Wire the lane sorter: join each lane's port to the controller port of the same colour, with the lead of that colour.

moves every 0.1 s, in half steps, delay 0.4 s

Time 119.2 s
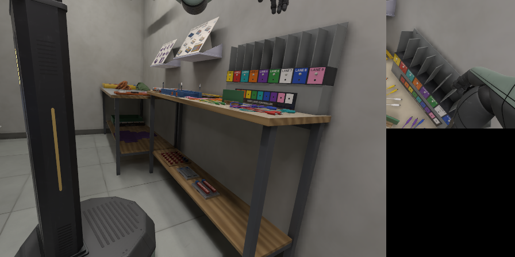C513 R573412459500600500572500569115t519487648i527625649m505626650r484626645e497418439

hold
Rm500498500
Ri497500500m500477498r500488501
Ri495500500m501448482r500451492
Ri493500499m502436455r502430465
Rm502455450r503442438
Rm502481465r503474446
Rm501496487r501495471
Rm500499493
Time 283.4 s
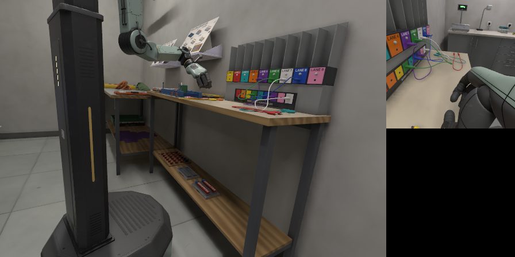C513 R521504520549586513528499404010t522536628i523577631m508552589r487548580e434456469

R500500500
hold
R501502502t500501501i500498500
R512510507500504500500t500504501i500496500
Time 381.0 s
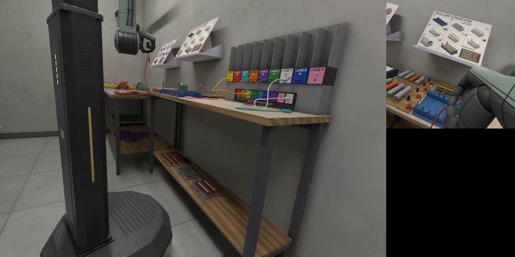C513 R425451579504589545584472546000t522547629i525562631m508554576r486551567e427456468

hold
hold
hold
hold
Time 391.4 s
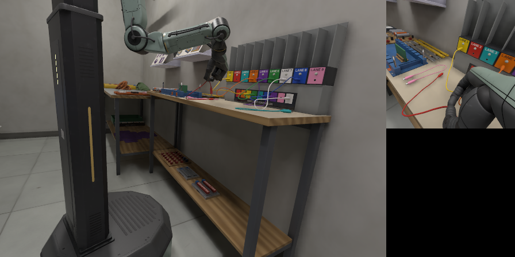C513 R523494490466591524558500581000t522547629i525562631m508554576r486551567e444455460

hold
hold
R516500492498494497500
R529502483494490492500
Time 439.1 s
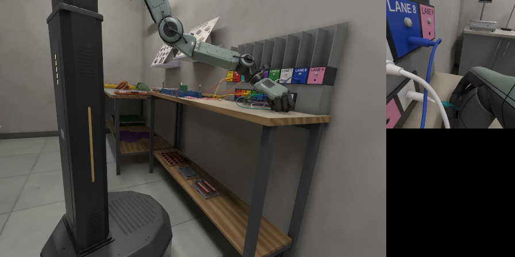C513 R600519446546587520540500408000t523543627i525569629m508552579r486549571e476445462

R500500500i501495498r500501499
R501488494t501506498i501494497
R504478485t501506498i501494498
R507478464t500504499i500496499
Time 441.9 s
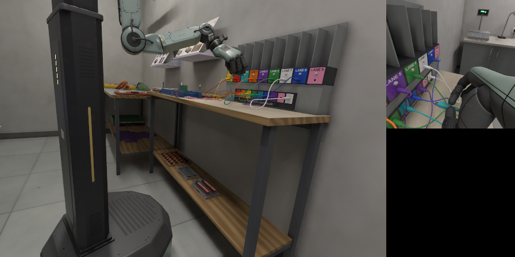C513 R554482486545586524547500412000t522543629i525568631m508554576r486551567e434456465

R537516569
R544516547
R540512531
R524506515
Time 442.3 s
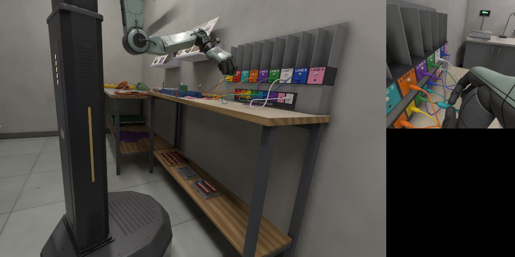C513 R551482508545586524548499412000t522543629i525568631m508554576r486551567e441455471

hold
Rt501506497i500494496
R500500500t501503499i500497498
Rm500500501
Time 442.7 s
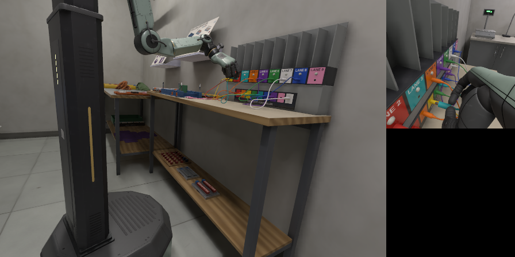C513 R560486517545586525548500412000t522543629i525568631m508554576r486551567e449453477

Rr500500501
hold
hold
hold
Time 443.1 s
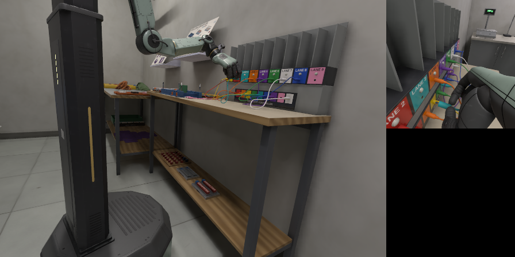C513 R560486517545586525548500412000t523543629i525568631m508554576r486551567e449453477

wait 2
R512500504502500499500
R523500509502500496500
R528500513
R526500514
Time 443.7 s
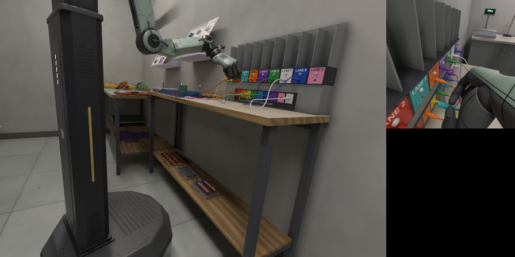C513 R560486517545586525548500412000t523543629i525568631m508554577r486551568e449453477

R521498513
R517500510
R514498507
R512498507
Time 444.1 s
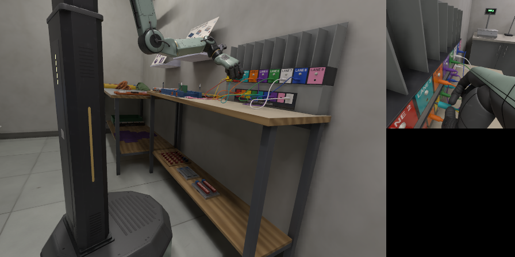C513 R565486520546585526548500412000t523543629i525568631m508554577r486551568e453452480

Rt501504498m500500501
Rt501505498i501495498
Rt501504498i500497498
hold
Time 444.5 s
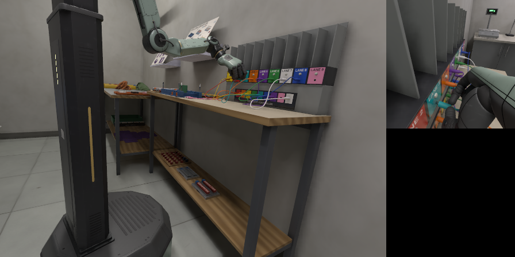C513 R569486522546585526548500412000t522543629i525568631m508554577r486551568e456451482

Rt501505498i501496498r500499501
R501500502t501508496i501493496
R503498505t501509495i501491495m500500499
R508498509r500501499
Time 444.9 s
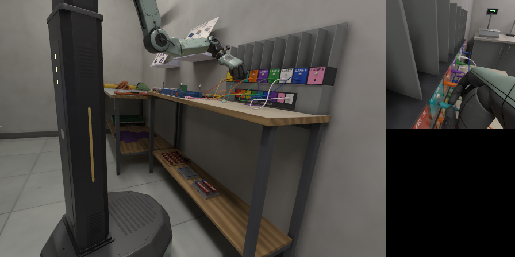C513 R569486522546585526548500412000t523543629i525568631m508554578r486551568e456450482

R512498511t502511494i502489494
R515498512t503513494i503487493m500500499
R513498513t503515492i503485491r500500499
R511498509t503517491i503483490
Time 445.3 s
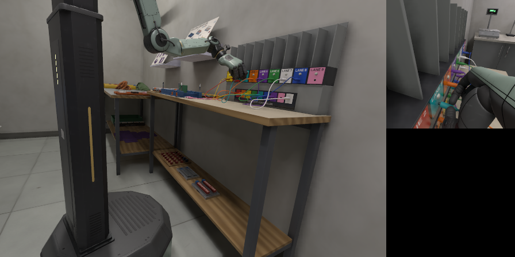C513 R570485522546585526548500412000t522544628i524568631m508554577r486551569e457450483

Rt504518490i502480487
Rt505518490
hold
hold
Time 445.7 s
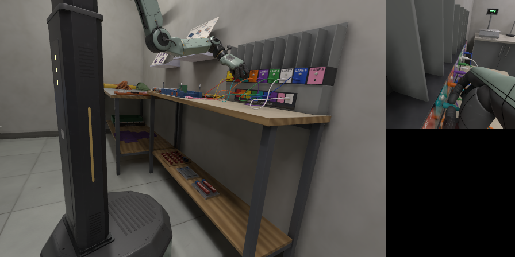C513 R572485524546585525548500412000t521545628i528569632m508554576r486552568e459449484

R499500503
Rt503512494i503487493
Rt500502499i500498499
Rt500499500i500501500
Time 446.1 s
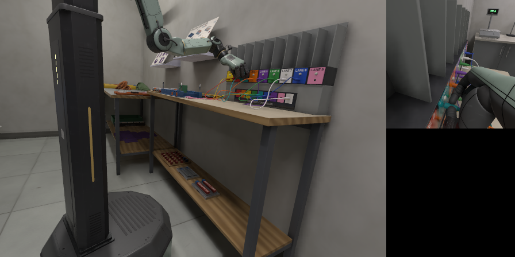C513 R573485524546585526548500412000t521545628i524569632m508554576r486551567e459449484

R501502504
Rt500498500i500501500
Rt500498500i500501500
R500500500t500495500i499504500
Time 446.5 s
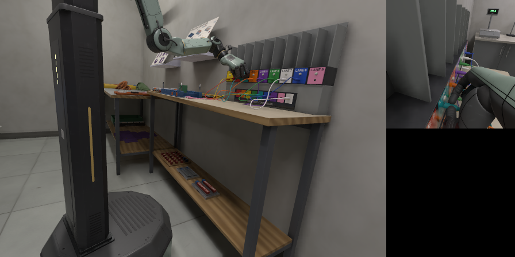C513 R572485524546585526548500412000t521545628i525570632m508554576r486551567e459449484

Ri499505499m500499505r500498505
Rt501497500m500500507r500499506
Ri500500499m500500507r500499506
R498502497m499500507r500499506
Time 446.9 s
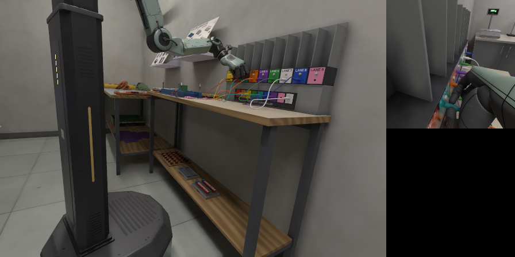C513 R573485525546585526548500412001t521543628i524571632m508554576r486551567e459449485

R490506492m499499506r500499506
R486508490r500499504
R483506490m500500502
R484504491r500500501
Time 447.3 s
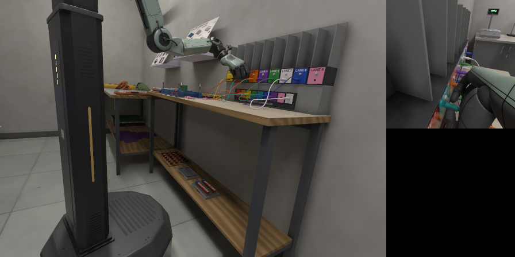C513 R572485525546585526548500412006t522539628i524575631m508553583r486550574e459449484

Rm500500501r500500501
hold
hold
hold
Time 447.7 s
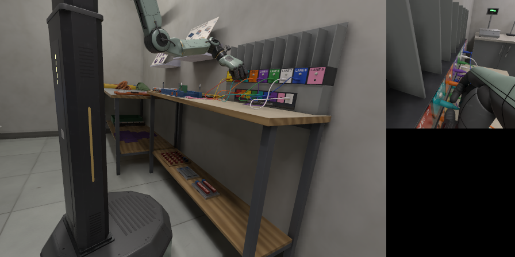C513 R569487522546585526548500412005t522539628i524575631m508552588r487549579e455451482

R500500500t500502501i500497500
Rt500504500i501495500
Rt500504500i501495500
Rt500503500i501495500
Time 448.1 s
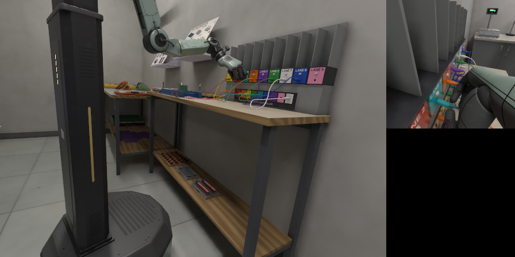C513 R569487522546585526548500412005t522539628i524575631m508552589r487549580e455451482

Rt500503500i500495500
Rt500503500i499500500
Rt500501499i500498498
Rt501509495i502489494m500500498r500500497
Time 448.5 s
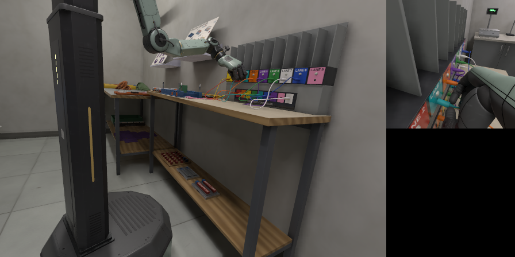C513 R569487522546585526548500412000t522543629i525569631m508552589r487549580e455451482

Rt503516491i504482490m500500496r500500496
Rt503519489i504481488
Ri504482489m500500496r500500497
Ri504482489m500500496r500500497
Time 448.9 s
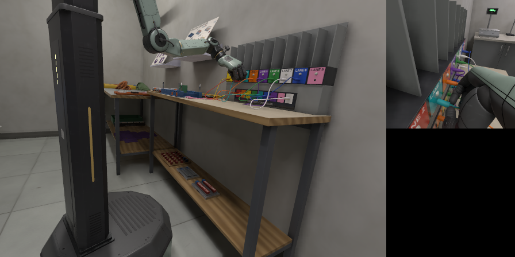C513 R569487522546585526548500412000t522545628i525568630m508552589r487549579e455451482

Rm500500496r500500497
Rm500500496r500501497
R502496503m500500496r500501497
R503494505
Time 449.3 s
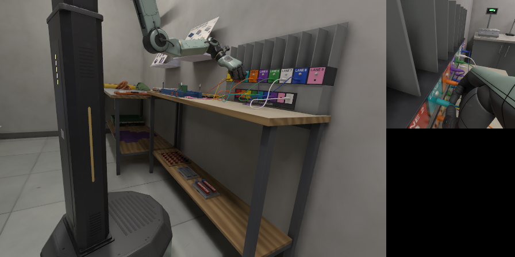C513 R569487522546585526548500412000t523546628i525566630m508552583r487549574e455451482

R507490507m500501497r500501497
R515490512
R520492515
R523492520i504481489m500501499r500501498
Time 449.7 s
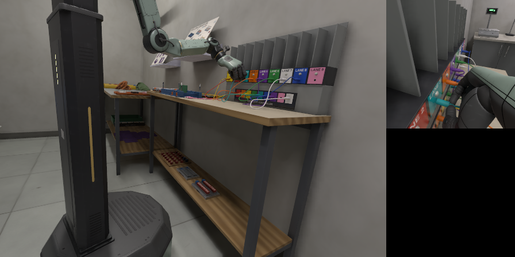C513 R569487522546585525548500412000t523546628i525566630m508552578r487550571e456451482

R526490524
hold
R525492522
hold
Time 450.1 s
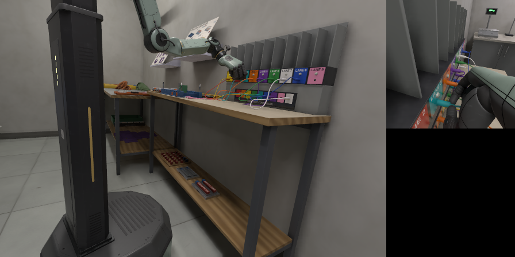C513 R569487522546585525547500412000t521546628i525566630m508554576r486551568e457450483

hold
R509486513500494500500t505517490i504482489r500500501
R492478503500492500500t504509495i502490494m500499505r500499504
R474466491498488504500t502498499i500502498m500500507r500497509
R454450478496484505500t501492501i499507499m500498508r500499508
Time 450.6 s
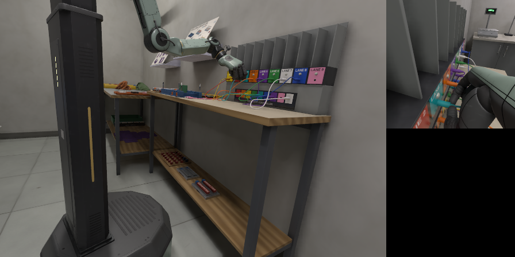C513 R570486522546585525547500412000t520546628i525567630m508554576r486551567e457450483

R438454472497476502500t500490501i499507499m500500504r500499507
R439472474497468502500t500493501m500500503r500499505
R451488488497464502500t500498500m500500503r500499503
R458498499497464502500m500500503
